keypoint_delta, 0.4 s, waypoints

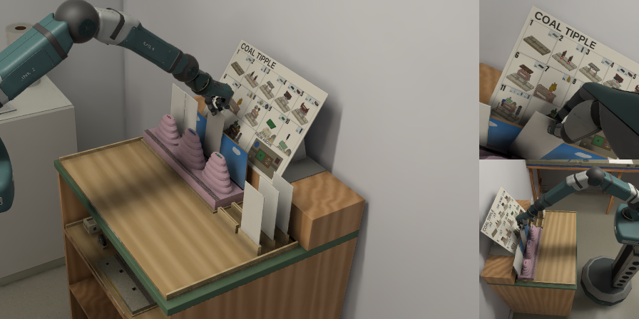R 1 927 1712, -3 96 28, 93 -8 36, 0, tips 15 38 124, 17 50 125, 7 45 62. Camera 1161, 4 54 84, 100 -7 0

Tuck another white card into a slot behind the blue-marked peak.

R503502497495500498503499501t500511496i502489496m500500500
